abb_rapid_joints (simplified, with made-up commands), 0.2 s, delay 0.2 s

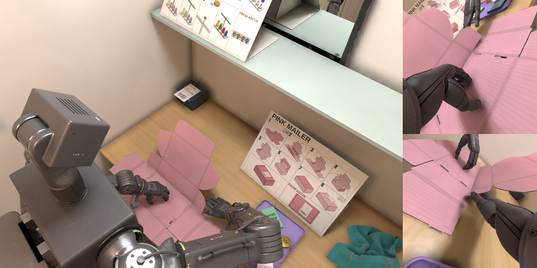R joints 77 22 -137 77 -14 15 81, 450 -72 863, 0 0 -100, 5 100 0, 27, tips 47 87 63, 22 123 74, 4 129 86, -15 122 82, -34 103 72. L joints -28 17 -14 118 8 -50 0, 316 149 865, -1 0 -100, -94 35 1, 43, tips 13 -15 104, 18 -73 105, 4 -69 104, -10 -71 102, -23 -73 92. Torso joints 901. Base. Camera 31 -453 2052, 42 49 -77, 76 -65 0
T_ROB_R: MoveAbsJ [76.6,22.3,-136.7,77.0,-14.4,15.3,80.6], v10, fine, tool0;
T_ROB_R: g_MoveTo 26.6;
T_ROB_R: Set_thumb [47.2,86.9,62.8];
T_ROB_R: Set_index [22.2,123.3,74.5];
T_ROB_R: Set_middle [3.6,128.9,85.8];
T_ROB_R: Set_ring [-15.1,121.7,82.1];
T_ROB_R: Set_little [-33.6,103.0,72.1];
T_ROB_L: MoveAbsJ [-27.8,16.9,-14.3,118.3,8.2,-50.5,-0.4], v10, fine, tool0;
T_ROB_L: g_MoveTo 43.0;
T_ROB_L: Set_thumb [13.4,-14.9,104.3];
T_ROB_L: Set_index [17.9,-72.5,104.8];
T_ROB_L: Set_middle [3.9,-68.6,104.5];
T_ROB_L: Set_ring [-10.4,-71.0,102.2];
T_ROB_L: Set_little [-22.9,-72.9,91.9];
Set_torso [900.7];
Set_base [0.0,0.0,0.0];

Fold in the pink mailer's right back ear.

T_ROB_R: MoveAbsJ [83.3,20.3,-142.4,95.3,-11.5,-1.5,85.7], v400, fine, tool0;
T_ROB_R: g_MoveTo 26.5;
T_ROB_R: Set_thumb [46.2,86.9,62.8];
T_ROB_R: Set_index [23.3,122.2,78.4];
T_ROB_R: Set_middle [3.7,128.9,85.7];
T_ROB_R: Set_ring [-14.8,120.9,82.8];
T_ROB_R: Set_little [-33.6,104.1,71.0];
T_ROB_L: MoveAbsJ [-27.6,16.9,-14.4,116.7,8.2,-50.2,-0.6], v40, fine, tool0;
T_ROB_L: g_MoveTo 48.4;
T_ROB_L: Set_thumb [12.5,-8.9,104.9];
T_ROB_L: Set_index [17.6,-69.0,105.0];
T_ROB_L: Set_middle [3.7,-70.0,105.5];
T_ROB_L: Set_ring [-10.4,-71.2,102.2];
Set_torso [899.9];
Set_base [0.1,0.0,0.0];
